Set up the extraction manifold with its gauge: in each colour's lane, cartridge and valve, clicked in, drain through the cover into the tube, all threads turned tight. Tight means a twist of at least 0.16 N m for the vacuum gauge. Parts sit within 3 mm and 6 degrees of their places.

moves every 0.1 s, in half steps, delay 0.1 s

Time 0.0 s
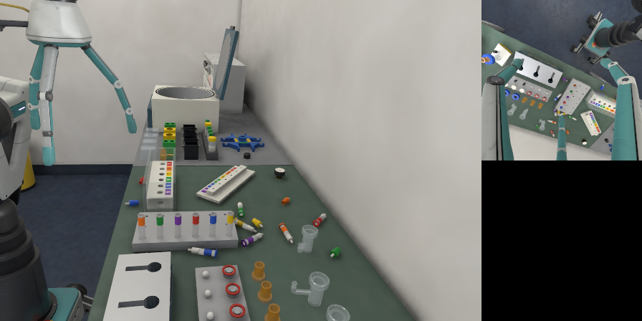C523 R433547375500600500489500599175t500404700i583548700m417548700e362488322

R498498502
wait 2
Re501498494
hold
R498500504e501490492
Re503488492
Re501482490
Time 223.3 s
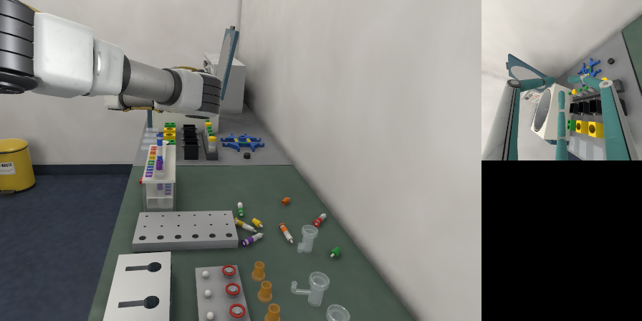C523 R453559544561524575484597482031t500478699i519511700m481510699e477538430

R554516439520510546500t500511500i490494500m510495500
R570522420527514561500t500505500i495497500m508496500
R585528403531520573500t500504500i497498500m504498500
R592530396533526579500t500503499i495498498m503498499
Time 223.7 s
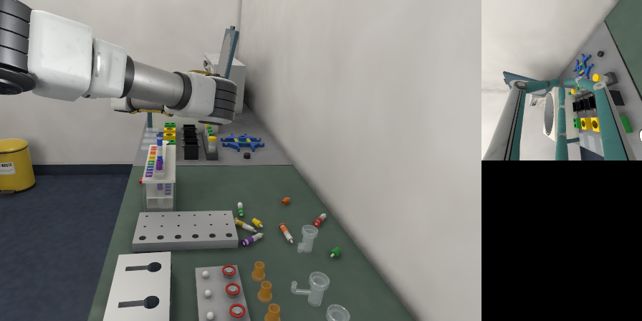C523 R463563534558532575456590496009t500489699i509505700m491505699e486538421

R598532390533530583500t500511496i486492494m511493495
R598534390532532585500t500502499i497498499m502498499
R598534390530536585500t500506498i492495497m508495497
R596534390528540585500t500497502i503502502m498502502
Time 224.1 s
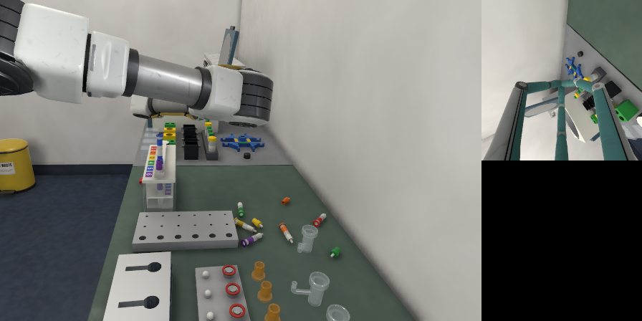C523 R477570518552543573423562518000t500494698i504503698m494503698e503531400

R596534390524542585500
R598534390524546585500i503502501e534356375
R599534388520548584500e517368375
R599534388521552582500
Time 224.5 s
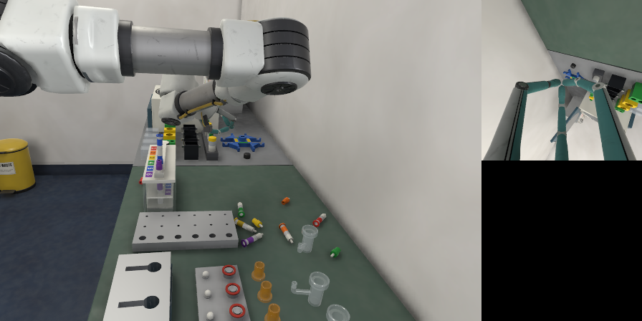C523 R496578496543558569413507549005t500491700i507504699m493504699e513509378

R601534389517554580500
R601536389515556580500
R600536391513560578500
R600536391511562575500
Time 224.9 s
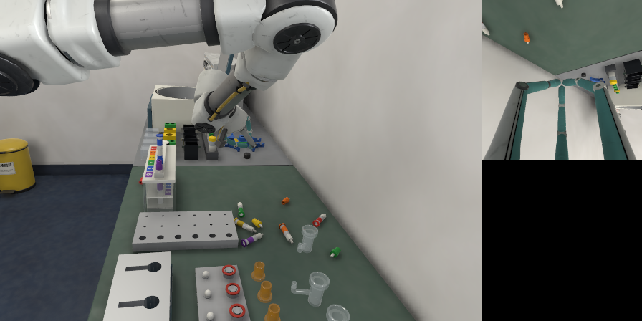C523 R511585479535568564435468569005t500491700i508505699m493505699e512491358

R600536393509564573500
R600536393507566573500
R598536392504568571500
R596534396500566566500
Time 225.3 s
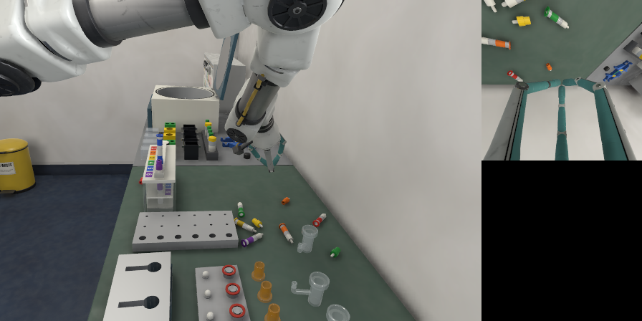C523 R531593458524579556493444582005t500491700i508505699m493505699e509484343

R578526417499554550500
R556518441499540536500e488454541
R538514457498530526500e491460553
R532512461498528522500e487450581
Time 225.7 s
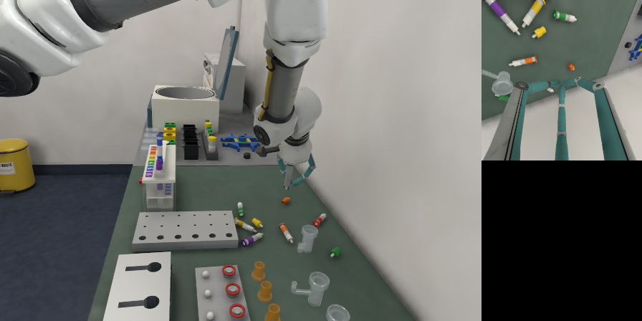C523 R543598444516585550532447579005t500491700i508505699m493505699e506474343

R532512463498526520500e482442611
R534514461496528522500e478448635
R542516454496534526500e479468639
R549522442495540532500e487496623
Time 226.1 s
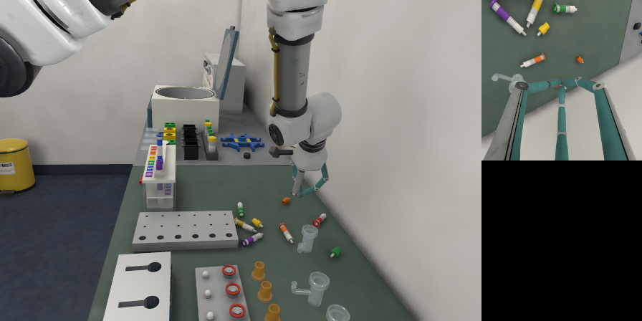C523 R549601438512587547551454572005t500491700i508505699m493505699e503465357

R554524433493546533500e499522604
R568528420490556539500e509550595
R578532411488564545500
R576540415488562541500
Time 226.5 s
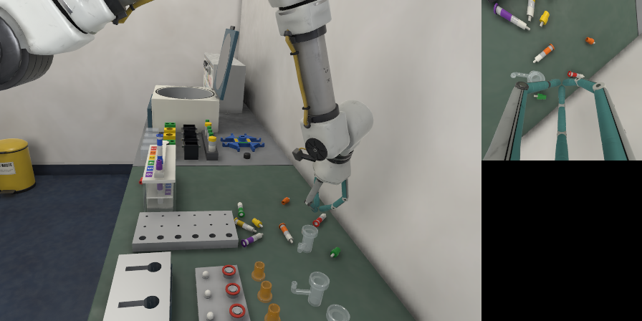C523 R559605427506591541577469556005t500491700i508505699m493505699e501465376

R561548427489552533500
R536550453492534521500
R516548475
R503532492
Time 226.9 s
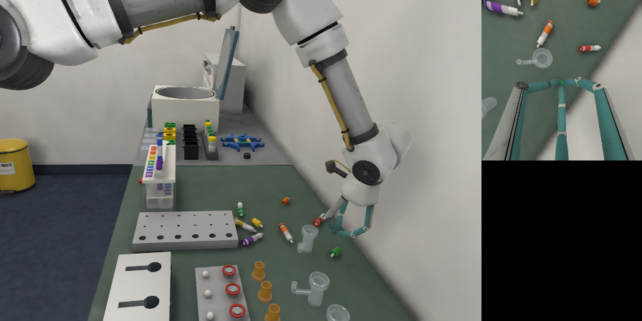C523 R570614414498594534595491530005t500491700i508505699m492505699e505478385

R498516498
hold
hold
hold
hold
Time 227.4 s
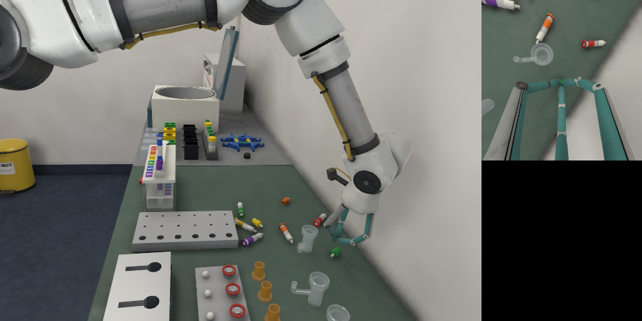C523 R571618413497594534596493528005t500491700i508505699m493505699e507483384

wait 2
R498510500
R500524500
R502532500
R502532498
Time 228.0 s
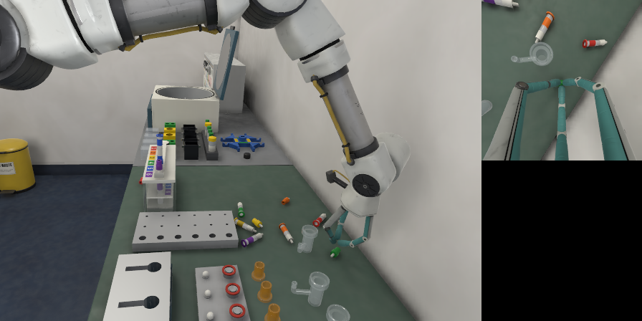C523 R571621413497594534596493528005t500491700i508505699m493505699e507484384

R500528498
R498524498
R496516500
R494508497
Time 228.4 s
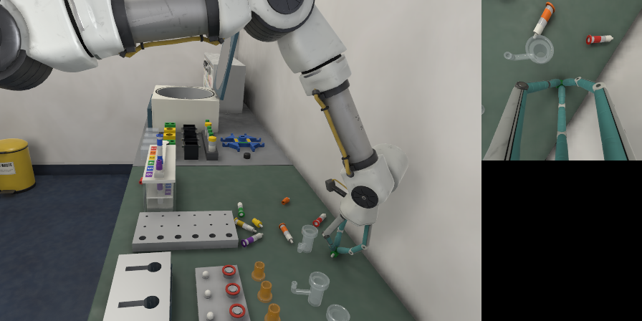C523 R572626413497594534596493528006t500491700i508505699m493505699e509489383

R487508487
R478506476m499500501
R469506465
R465502463502500500500
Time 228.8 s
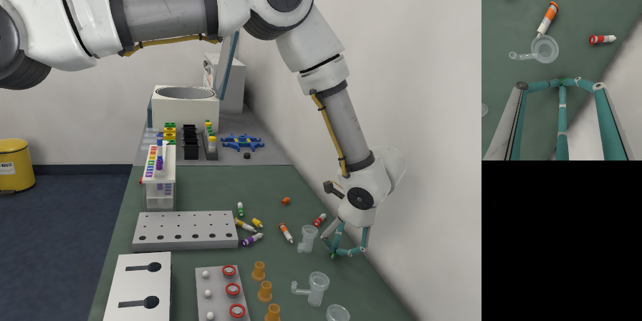C523 R570626412498594534596492528006t500491700i508505699m493506699e509489382

R463500463
R465500463m500498500
R465498463i497498499
R465498463m500498499
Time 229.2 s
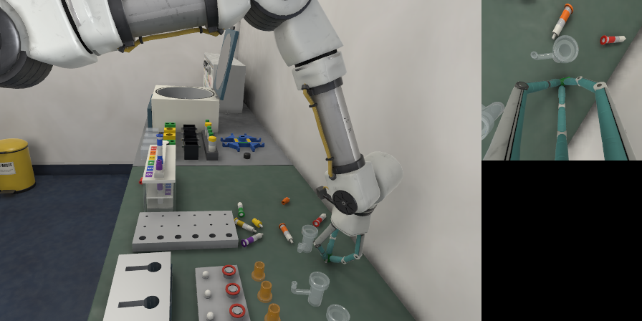C523 R564627405498594535596492528008t500490700i510506700m492505700e508485381

R465498463i496498499
R465498463t500501499i496498499
R467498463
R467498463i496497499
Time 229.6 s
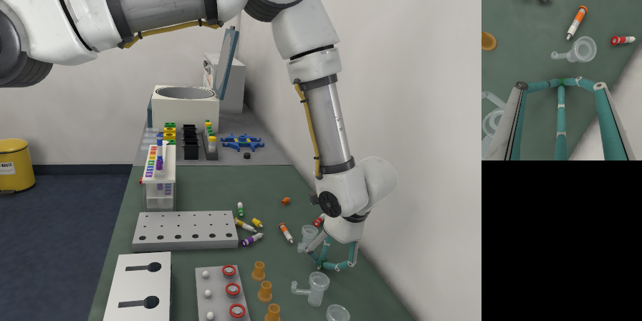C523 R559627399498594535596492528007t500491699i509506700m492504699e508482380

R465498465i496497499m500501500
R465498465
R467498465
R471498469i496497498m501500500
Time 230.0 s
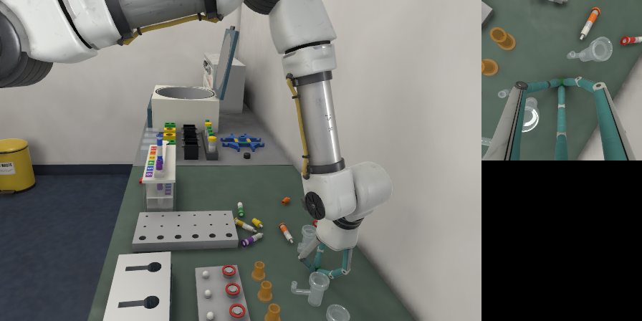C523 R553627393498594535596492528007t500491699i509505700m491505699e507479379

R480498478
Rt500497500i499499498m498502500
R496496496t500494501i501500499m496503501
R498494500i503501499m496503500
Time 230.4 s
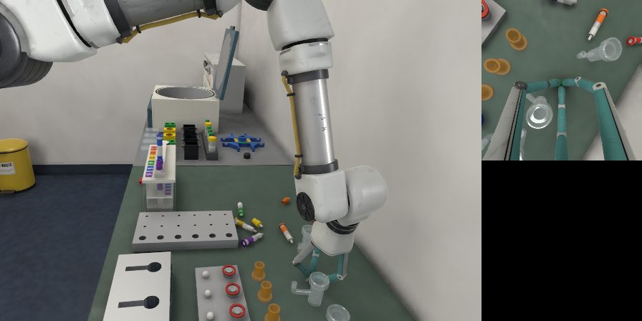C523 R551627389498594535596492528008t500489699i507504698m490506699e507478378

Ri504502501m498501500
R498492500t500499500i505503501m498501500
R498484500t500494499i508505501m494503500
R498472500t500493500i508505501m493504500
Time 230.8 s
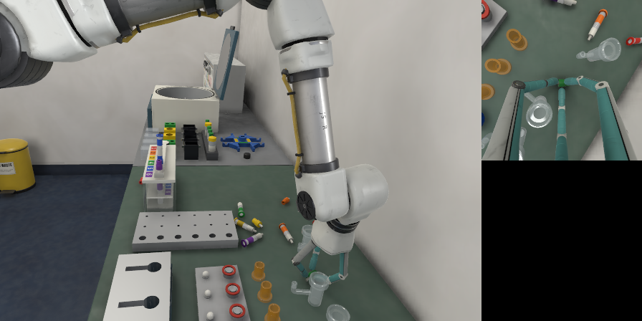C523 R551626389497594534596492528018t500485700i513507699m487508700e506477378

R496464500t500494500
R496464498
R496474498
hold
